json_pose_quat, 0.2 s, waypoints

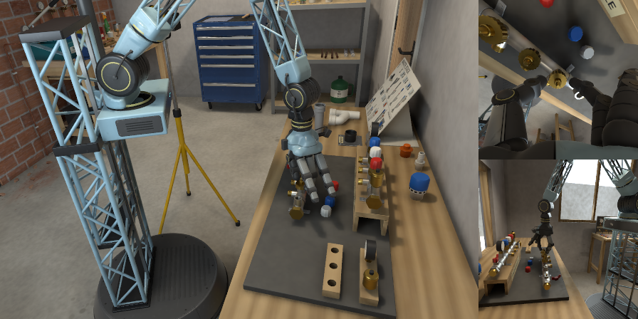R 575 -262 118, 1 -5 -100, 24 -97 5, 42, tips 0 -34 176, 30 120 161, 0 32 178, -30 124 157. Base. Camera 303 -1137 733, 8 86 -51, 99 -13 -7
{"arm": {"position": [0.575, -0.262, 0.118], "rotation": [0.023, 0.992, 0.121, 0.002], "gripper": 0.042, "thumb": [0.000, -0.034, 0.176], "index": [0.030, 0.120, 0.161], "middle": [0.000, 0.032, 0.178], "ring": [-0.030, 0.124, 0.157]}, "base": [0.000, 0.000, 0.000]}

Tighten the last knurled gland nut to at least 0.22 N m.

{"arm": {"position": [0.576, -0.261, 0.112], "rotation": [0.020, 0.990, 0.138, 0.002], "index": [0.030, 0.126, 0.157], "middle": [0.000, 0.031, 0.178], "ring": [-0.030, 0.125, 0.157]}}
